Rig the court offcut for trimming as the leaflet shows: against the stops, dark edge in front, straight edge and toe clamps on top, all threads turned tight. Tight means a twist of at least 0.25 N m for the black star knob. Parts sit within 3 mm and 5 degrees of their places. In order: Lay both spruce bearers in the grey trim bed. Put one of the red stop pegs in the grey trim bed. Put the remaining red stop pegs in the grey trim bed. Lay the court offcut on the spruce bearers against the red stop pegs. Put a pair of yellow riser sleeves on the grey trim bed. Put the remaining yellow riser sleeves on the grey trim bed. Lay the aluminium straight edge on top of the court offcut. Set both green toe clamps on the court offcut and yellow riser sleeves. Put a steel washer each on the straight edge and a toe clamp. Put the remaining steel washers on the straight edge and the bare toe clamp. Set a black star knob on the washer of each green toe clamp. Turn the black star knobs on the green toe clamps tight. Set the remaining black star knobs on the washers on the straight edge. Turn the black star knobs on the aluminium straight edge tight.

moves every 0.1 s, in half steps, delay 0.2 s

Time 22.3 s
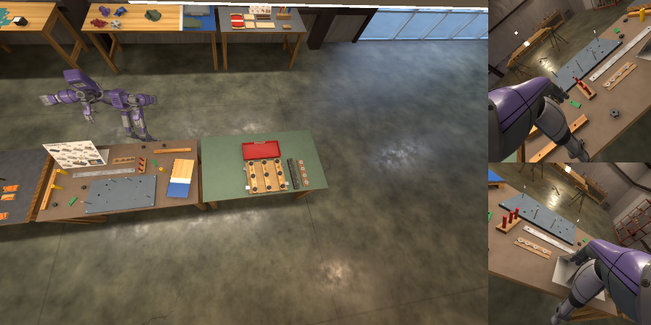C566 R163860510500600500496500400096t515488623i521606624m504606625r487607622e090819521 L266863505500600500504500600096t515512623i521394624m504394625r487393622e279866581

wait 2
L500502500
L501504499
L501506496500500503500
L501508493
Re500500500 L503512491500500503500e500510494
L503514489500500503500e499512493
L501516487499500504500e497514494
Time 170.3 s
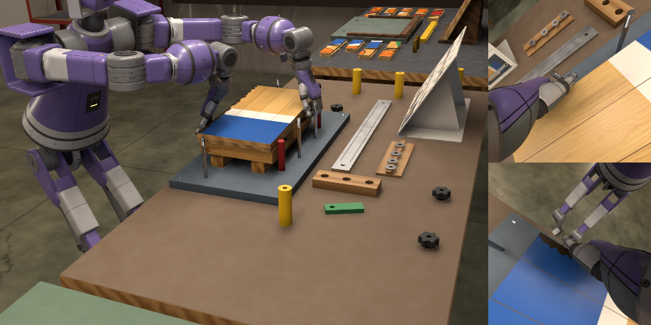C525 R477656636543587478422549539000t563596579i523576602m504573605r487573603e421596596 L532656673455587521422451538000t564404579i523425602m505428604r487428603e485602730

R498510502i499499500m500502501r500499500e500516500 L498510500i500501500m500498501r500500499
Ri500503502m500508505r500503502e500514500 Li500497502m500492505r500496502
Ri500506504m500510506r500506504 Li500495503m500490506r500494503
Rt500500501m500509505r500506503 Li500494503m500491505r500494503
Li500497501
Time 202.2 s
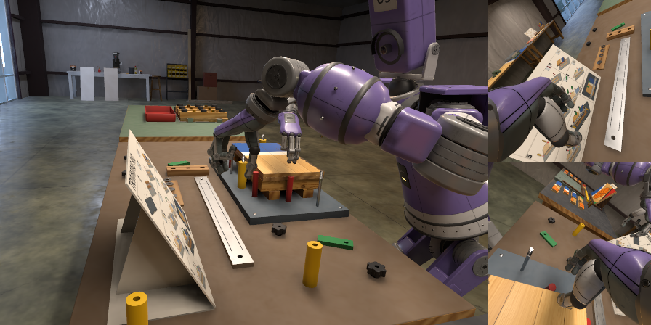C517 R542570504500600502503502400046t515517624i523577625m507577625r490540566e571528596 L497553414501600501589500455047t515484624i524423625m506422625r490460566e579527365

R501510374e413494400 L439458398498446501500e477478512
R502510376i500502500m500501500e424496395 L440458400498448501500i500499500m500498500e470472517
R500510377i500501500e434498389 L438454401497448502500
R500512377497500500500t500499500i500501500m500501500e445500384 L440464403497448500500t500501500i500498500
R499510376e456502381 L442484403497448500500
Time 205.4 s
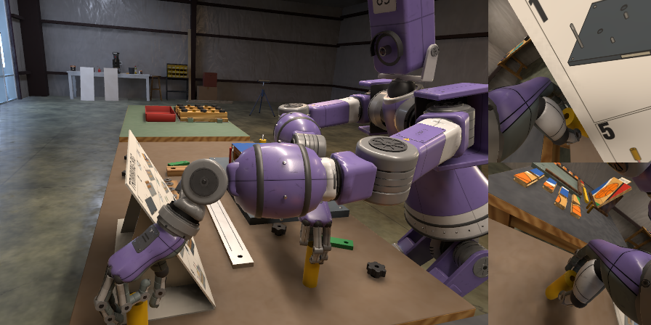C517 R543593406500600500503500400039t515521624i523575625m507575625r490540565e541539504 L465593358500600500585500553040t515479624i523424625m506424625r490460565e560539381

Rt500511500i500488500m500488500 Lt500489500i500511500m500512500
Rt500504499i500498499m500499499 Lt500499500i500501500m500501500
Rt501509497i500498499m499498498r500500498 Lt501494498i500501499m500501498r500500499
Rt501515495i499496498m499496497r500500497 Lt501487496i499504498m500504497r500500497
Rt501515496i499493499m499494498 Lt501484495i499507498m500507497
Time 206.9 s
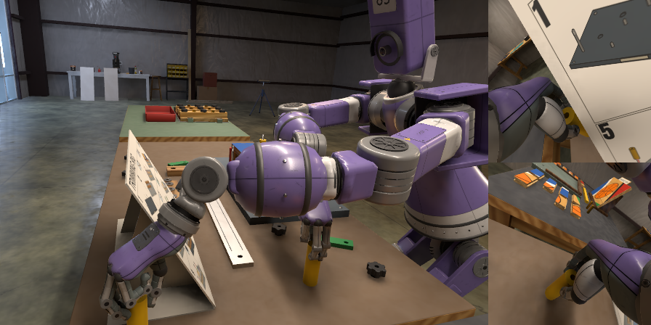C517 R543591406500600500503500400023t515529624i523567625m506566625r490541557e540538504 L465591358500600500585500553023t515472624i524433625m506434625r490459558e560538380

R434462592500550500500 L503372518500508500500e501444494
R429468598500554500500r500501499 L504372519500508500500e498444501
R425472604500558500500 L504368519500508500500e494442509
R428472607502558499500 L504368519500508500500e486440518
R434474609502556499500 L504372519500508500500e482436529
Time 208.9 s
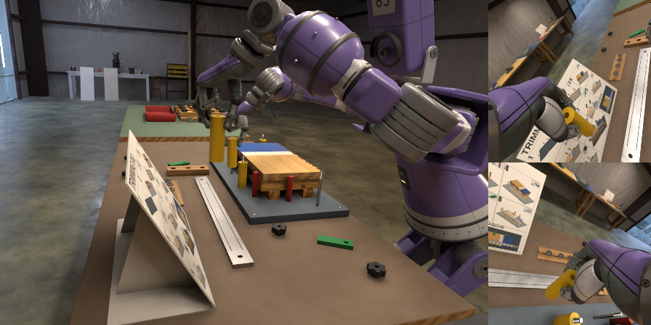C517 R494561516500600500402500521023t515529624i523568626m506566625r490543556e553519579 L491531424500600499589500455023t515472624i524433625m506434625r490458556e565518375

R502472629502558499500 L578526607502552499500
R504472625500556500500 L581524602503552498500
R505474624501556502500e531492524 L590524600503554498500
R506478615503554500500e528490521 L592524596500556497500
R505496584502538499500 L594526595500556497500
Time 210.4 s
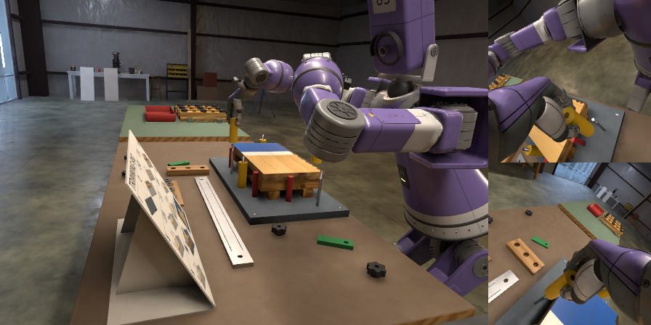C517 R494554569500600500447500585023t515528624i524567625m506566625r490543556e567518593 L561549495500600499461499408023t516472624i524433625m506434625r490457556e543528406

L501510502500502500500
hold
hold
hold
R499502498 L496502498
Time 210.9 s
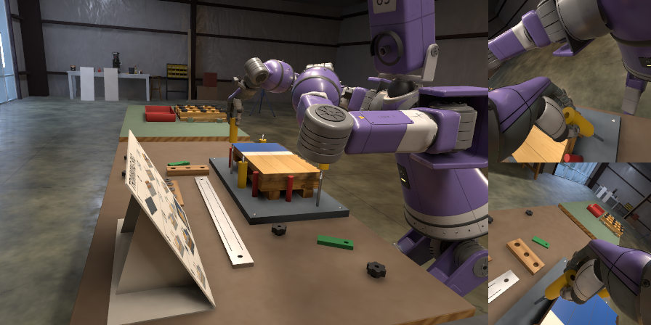C517 R494554568500600500447500585023t515528624i524567625m506566625r490543556e567518592 L567554499500600499452499412023t516472624i524433625m506434625r490457556e542531411

R499506498502500499500 L494506499502500499500
R499510498 L494510499
R500510500 L497510500
R502510499 L500510500
R502510499 L500510500
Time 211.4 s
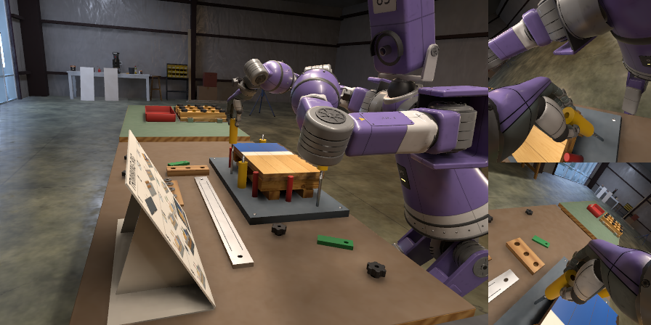C517 R494555568500600501447499585023t515528624i524567625m506566625r490543556e567518592 L566556498501600500452500412023t516472624i524433625m506434625r490457556e542532410

R500510500 L500512500
R500508500 L500512500
R500508500
R500508500
R500506500 L500500500
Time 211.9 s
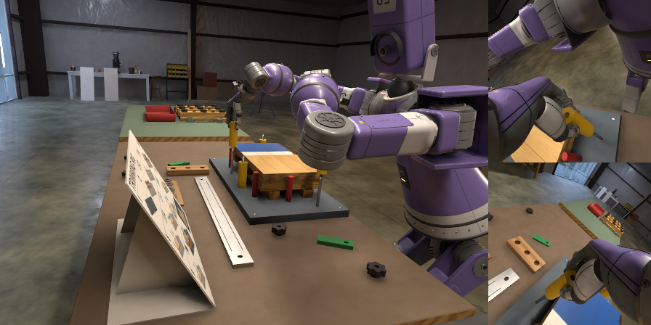C517 R494558568500600501447499585023t515528624i524567625m506566625r490543556e567519592 L566559498500600500452500412023t516472624i524433625m506434625r490457556e542534409

R500502500
hold
hold
R500520500 L500520500
R500544500 L500544500
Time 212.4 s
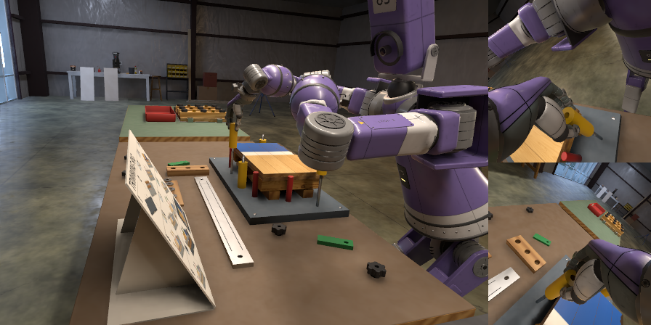C517 R494559568500600501447499585023t515528624i524567625m506566625r490543556e567520593 L566559498500600500452500412023t516472624i524433625m506434625r490457556e542534409

R500564500 L500564500
R500572500 L500572500
R500578500 L502576499
R500574500 L502572499e512538489
R500560500e499516498 L500560500e510528490
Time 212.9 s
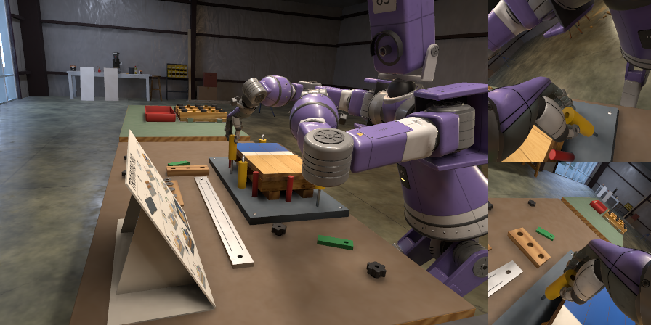C517 R494573568500600501447499585023t515528624i524567625m506566625r490543556e567524593 L566573498501600500452500412023t516472624i524433625m506434625r490457556e544542408

R501546502e500508500 L500546500
R500528500 L500528500
R500522500 L500522500
R500510500
hold
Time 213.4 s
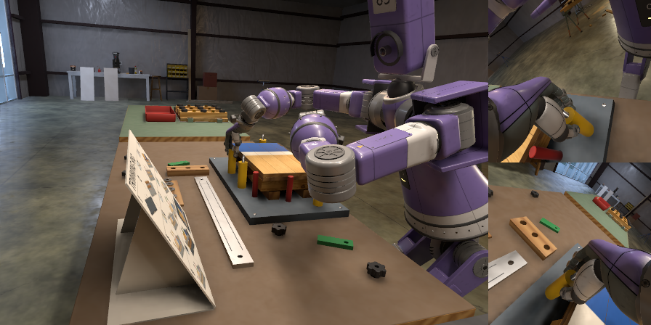C517 R494586568500600501447499585023t515528624i524567625m506566625r490543556e566529593 L566586498500600500452500412023t516472624i524433625m506434625r490457556e546550406

hold
Rt502512497i499493498m500495498 L500500500t500489497i499506499m500504499
Rt501504499i500498499m500498499 Lt500496499i500502500m500501500
Rt500499500i500501500m500501500 Lt500501500i500499500m500499500
Ri500501500m500501500 Li500499500
Rt500498500i500502500m500502500 Lt500502500i500498500m500498500
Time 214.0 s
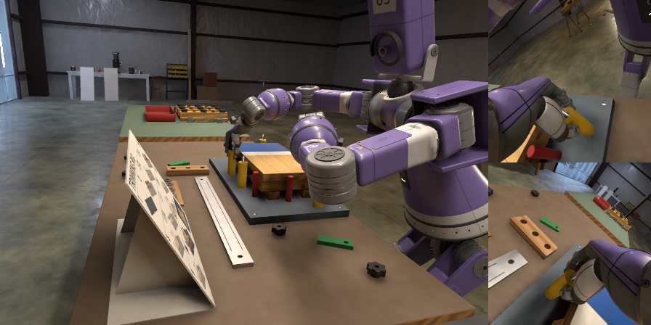C517 R494587568500600501447499585024t515528624i524567625m506566625r490543556e566529593 L566587498500600500452500412024t516472624i524432625m506433625r490457556e547551406

Rt500498500i500502500m500503500 Lt500502500i500498500m500498500
Rt500494500i500506500m500506500r500499502 Lt500506500i500494500m500494500r500501502
Rt500492500i500507500m500507500r500499505 Lt500507500i500494500m500493500r500501505
Ri500505500r500497506 Lr500501505
Rr500498506 Lr500501505
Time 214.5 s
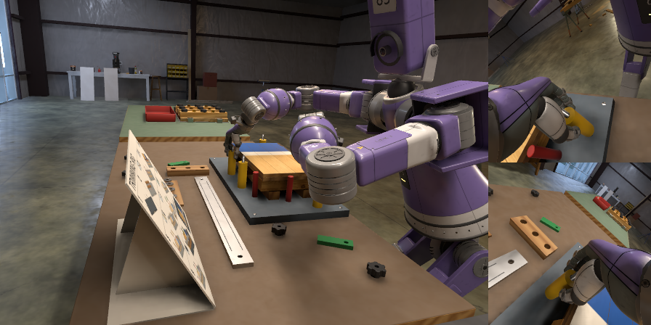C517 R494587568500600501447499585031t515524624i524571625m506570625r490543556e566529593 L566587498500600500452500412031t515476624i524429625m506430625r490457556e547551406

Rt500499500r500499505 Lt500502500r500501505
Rr500500504 Lr500501504
Lr500501503
hold
hold
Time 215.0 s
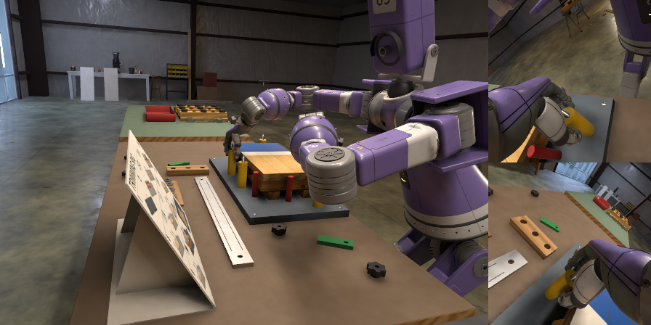C517 R494587568500600501447499585043t515518624i524576625m506575625r490540565e566529593 L566587498500600500452500412042t515482624i524424625m506424625r490459564e547550406

R500478500 L498476501500498500500
R498456497500496500500t500498500i500502500m500502500 L491452502500492500500t500501500i500499500m500499500
R491450484500484500500 L470434500501476502500
R482462466500468500500t500498500i500503500m500503500 L446434498500458500500t500503500i500497500m500497500
R473488450500454500500t500497500i500503500m500503500 L426452495500446500500
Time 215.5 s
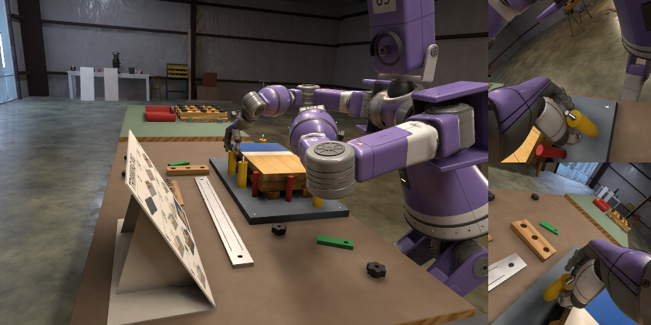C517 R493581568500600501445499584044t515517624i524576625m506576625r490540566e567528593 L564580499500600500456500410043t515482624i524424625m506424625r490460566e546548406

R467516442502444499500 L418474491500440500500
R465530436500440500500t500496500i500504500m500504500e487506490 L414490485500436500500t500502500i500498500m500498500e510480470
R465532436499438498500t500498500i500502500m500502500e487506490 L414500479500434500500t500503500i500498500m500498500e511484472
R466532438497438500500t500495500i500505500m500505500e487508490 L417506472500436500500i500497500m500497500
R465534436498438501500t500498500i500502500m500502500 L416506468500436503500
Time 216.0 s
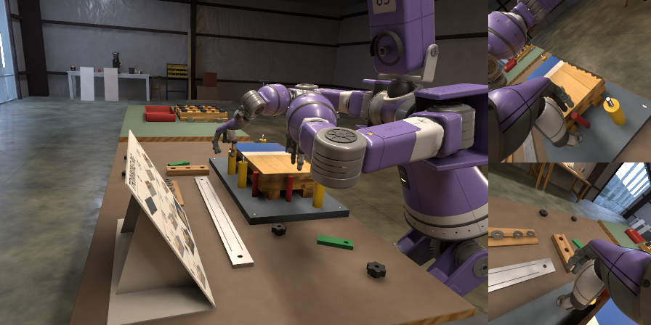C517 R486582554500600501414499551053t515513624i524581625m506581625r490540566e564528591 L544571496500600500507500400050t515485624i524421625m506421626r490460566e547540400

R465534436498438501500t500494500i500505500m500506500 L417512462500436503500t500502500i500497500m500498500
R465532436500438500500t500498500i500502500m500502500 L423518458500436500500t500502500m500498500
R465534436500438500500t500494500i500506500m500506500 L424528449500434500500t500503500i500497500m500497500
R466536441498444501500t501498500i500502500m500502500 L428534444498436501500i500499500m500498500
R477538460497460500500t501496500i500504500m500504500 L434538442498436501500t500503500i500497500m500497500
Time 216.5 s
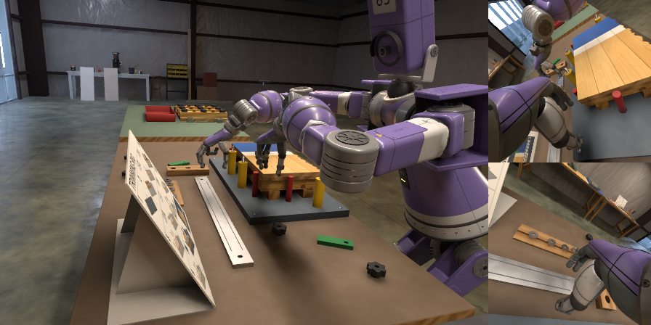C517 R477591537500600501400500496063t514508624i524586625m506586625r490540566e559531587 L523575486500600500561500421057t515489624i524417625m506417625r490460566e550540394

R487536480498478501500e488512484 L439538438500436500500i500498500e512512486
R497524492t500498500 L444536435500436500500t500503500i500497500m500497500
L450536433498436501500
L456538431498436501500t500503500i500497500m500497500
L460538430498436501500i500498500m500499500
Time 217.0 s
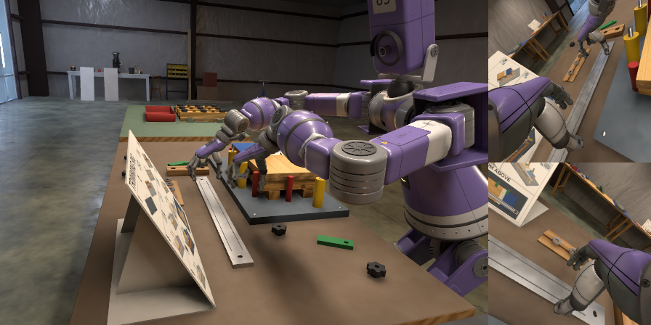C517 R472598529500600500404500471072t515504625i524590625m506590625r490540566e554534581 L506584470500600500595500467064t515492624i524413625m506413625r490460566e553543390

L466536431500436500500t500503500i500497500m500498500
L472538433500440500500m500498500e504516502
L482540453498458501500e504514502
L489538476498478501500e502514503
L497526492
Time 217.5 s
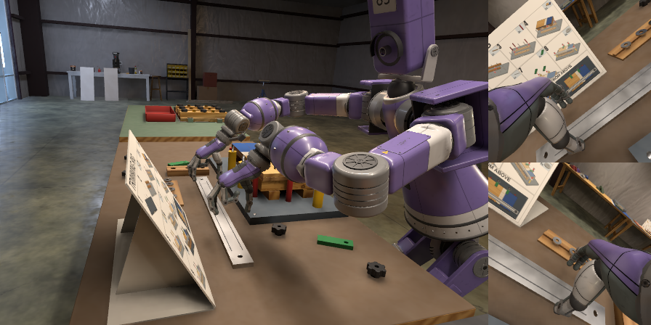C517 R472598529500600500404500472072t515504625i524590625m506590625r490540566e554535581 L497594452500600500597500523071t515496624i524410625m507410625r490460566e555549390

L500510500500498500500
hold
L500500500
R500504500i500499500 L500502500i500501500
R500516500499500498500m500499500 L500516500
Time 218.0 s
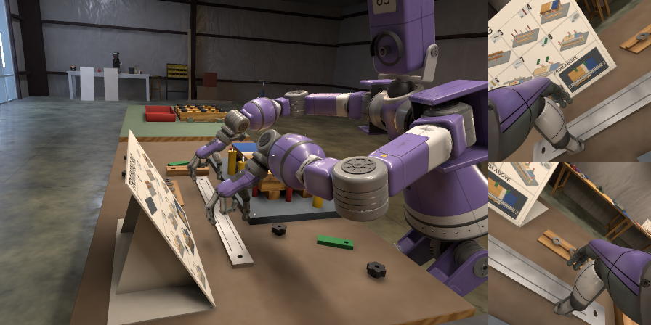C517 R472598529499600500404500472072t515504625i524590625m506590625r490540566e554535581 L496598450500600500596500529071t515496624i524410625m507410625r490460566e556551390

R501530502t500502500i500497500m500497500 L500528500t500498500i500502500m500502500
R501538502t500505500i500497500 L500538500t500494500
R500538500t500502500i500497500 L500538500t500497500i500502500
R500536500t500502500i500498500m500498500 L501536502t500496500i500502500m500502500
R500532500t500510500i499494500m500494500r500500498 L500530500t500490500i499506500m500506499r500500498
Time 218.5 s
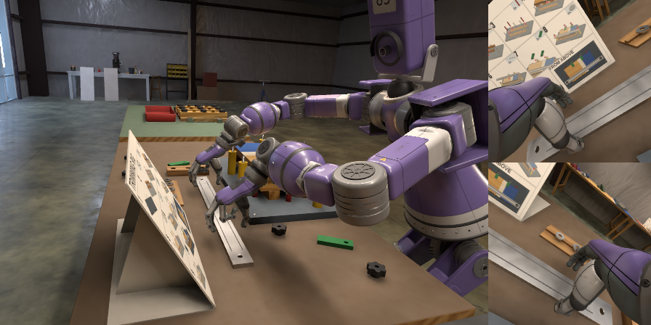C517 R473604530500600500404500472067t515506625i524588625m506588625r490540566e554537581 L496605450500600500596500529066t515493624i524412625m507411625r490460566e556553390

R500518500t500502500i500498500m500499500r500500501 L502518499t500498500i500501500m500501500r500500501
R500506500t500499500i500501500r500500501 Lt500502500i500501500m500501500r500500501
R500500500m500502500 L500500500i500499500
Rt500502500i500496500m500497500 Lt500497500i500503500m500503500
Rt500509500i500489500m500491500 Lt500490500i500509500m500509500
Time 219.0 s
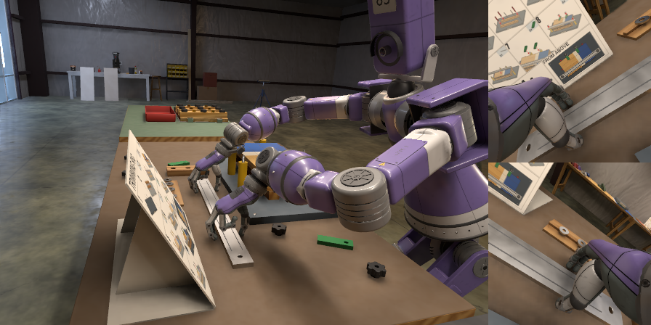C517 R473610529500600500404500472061t515509625i524585625m506586625r490540566e554540579 L496609450500600500596500529060t515490624i524415625m507414625r490460566e557556391

Rt500511500i500488500m500488500 Lt500488500i500512500m500512500
Rt500511500i500488500m500488500 Lt500489500i500512500m500512500
Rt500499500i500499500m500499500 Lt501500500i500500499m500500499
Rt500508499i499497500m500499499r500500498 Lt501491498i499503499m500502498r500500498
Rt501519497i499493499m500495498r500500497 Lt501481496i499506498m499506497r500500497
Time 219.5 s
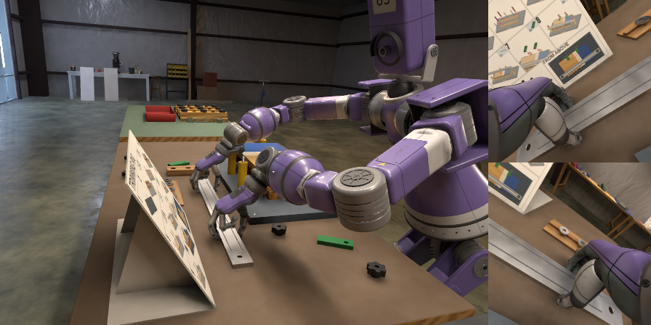C517 R473610529500600500404500472046t515514625i524575626m506576626r490540566e554540580 L496609450500600500596500529046t515485625i524424626m507424626r490460566e557556391

Rt502524495i499490498m500492497 Lt502476495i499510499m499509498
Ri499489497m500491497r500500497 Lt502479496r500500497
Rt502524495i499485497m500488497r500500497 Lt502477495i499513498m500512497r500500497
hold
Rr500500497 Lr500500497
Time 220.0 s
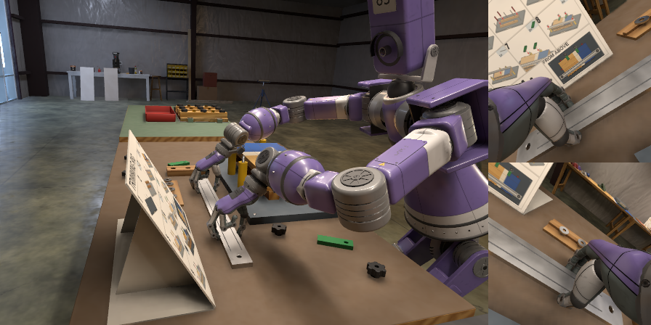C517 R473610529500600500404500472045t515517624i524576625m506577625r490540563e554540580 L496610450500600500596500529045t515483624i524423625m506423625r490460562e557556391

hold
R500496500r500501497 L500496500m500511498r500499497
R501478502500498500500 L501480502
R501456504 L505458506e492478499
R507434512500496500500r500501498 L516434518500498500500m499511497r500499498e484470505
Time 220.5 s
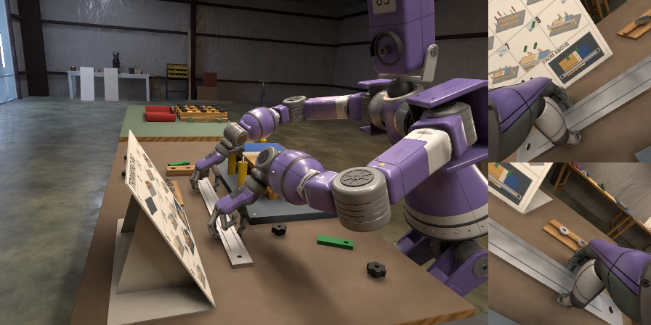C517 R473610529500600500404500472044t516516625i524576625m507576625r490541558e554540580 L496609450500600500596500529045t515483624i524423625m507423625r490459558e557556391

R514420525500494500500e519458528 L530420530500494500500e478470514
R518418537500490500500e528458534 L542416546500490500500e472476529
R521422544500488500500 L548420554500490500500t501477495r499499499e467478542
R523426548499488498500 L553424560499490498500e462466549
R522426546499490498500 L554426559499488498500e456438555
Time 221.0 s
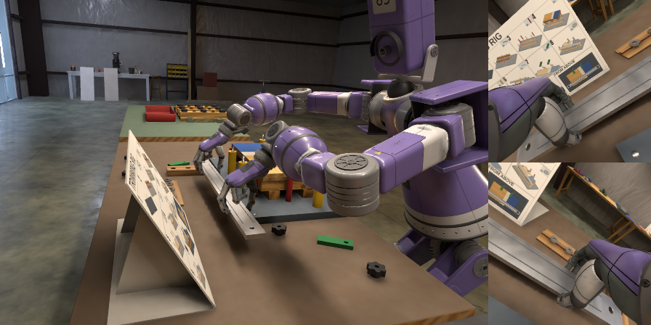C517 R475592536500600500406500466044t516516625i524576625m507576625r490542556e558532585 L503591458500600500594500534045t515483624i524423625m506423625r490458556e553550393

R522424546500490500500 L554424559500488500500e458418557
R525424546500488500500 L556424561500488500500e462406566
R527428550500488500500 L558426567499488498500e468402577
R526438551500486500500 L559436568499486498500e476402578
R527450552499486498500 L561450572500486500500e486402588
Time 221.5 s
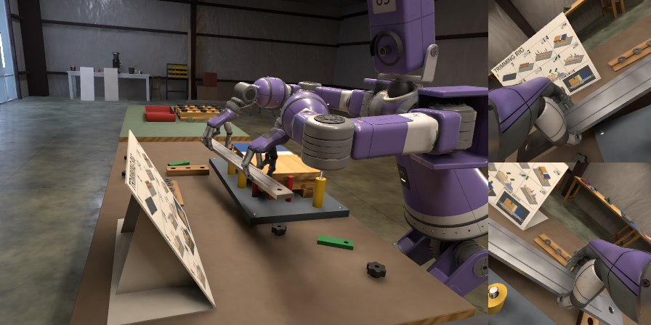C517 R481572548500600500410500457044t516516625i524576625m507576625r490542556e568525594 L517572473499600500590501543045t515483624i524423625m506423625r489457555e543534408

R526466548500488500500 L559466568500488500500e495418586
R518492534500492500500 L542490549502492499500e503440560
R510514517 L521512524500494497500e503468530
R502512503502498499500 L505512506e502486509
Le501496504
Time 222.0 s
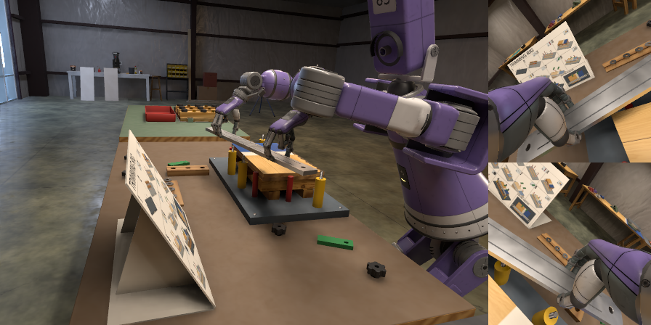C517 R487564559500600500415500448044t516516625i524576625m507576625r490542556e576524599 L530564489500600500586500552044t515483624i524423625m506423625r489457555e540513428

hold
R500498500
B499499499
B494496490
B485492473
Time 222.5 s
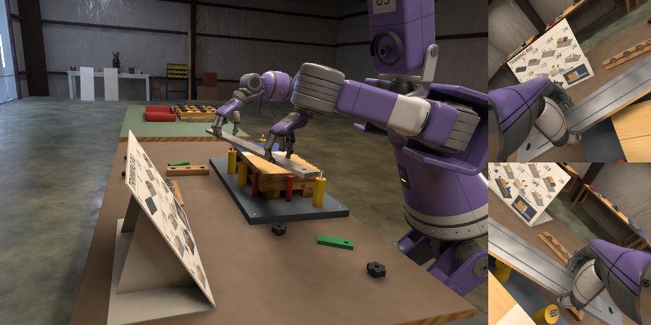C517 R487566560500600500415501447044t516516625i524576625m507576625r490542556e576524599 L531566489500600500585500553044t515483624i524424625m506423625r489457555e540511429

B475487455
R508494504498500501500 L508496504 B467483442
B464481438
R502498499 B465482440
B472486452
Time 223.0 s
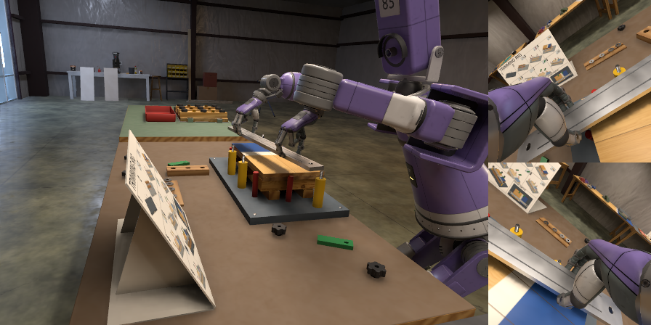C517 R510566585501600500408501460044t516516625i524576625m507576625r490542556e598524610 L544566509501600500592500540044t515483624i524423625m506423625r489457555e543511445

B481491467
B493496487
hold
hold
hold
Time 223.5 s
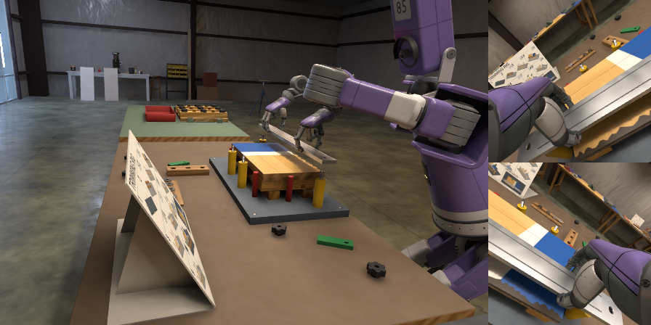C517 R536566605500600500404500472044t516516625i524576625m507576625r490542556e631524620 L559566526500600499596500528044t515483624i524424625m506423625r489457555e552511466

hold
hold
hold
hold
R500506497 L502508499e501498502
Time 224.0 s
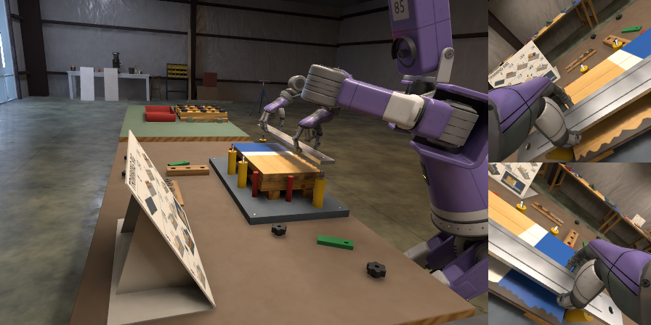C517 R534566605500600500404500471044t516516625i524576625m507576625r490542556e630524620 L558566525500600500596500529044t515483624i524424625m506423625r489457555e551511465

R500514497 L502516496e500494497
R500518497 L500518497e502492499
R499514498501500502500 L499516498e503488500
R500508497 L502510499
L502500499501500502500
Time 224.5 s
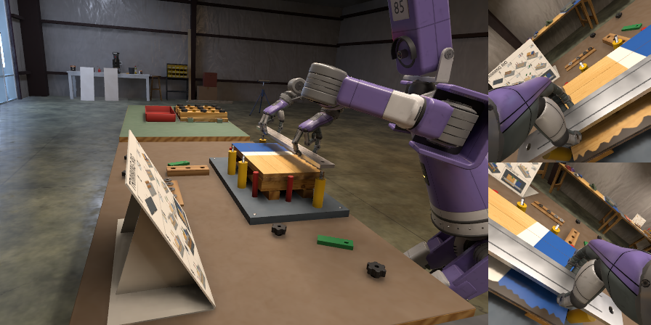C517 R534569604500600500404500471044t516516625i524576625m507576625r490542556e630525620 L558569525500600500596500529044t515483624i524423625m506423625r489457555e551510465

hold
hold
R500500500 L500498500
R500502500 L500502500e501498502
R500506500 L500506500499500498500e502494503
R500508500499500498500 L500506500e502494503
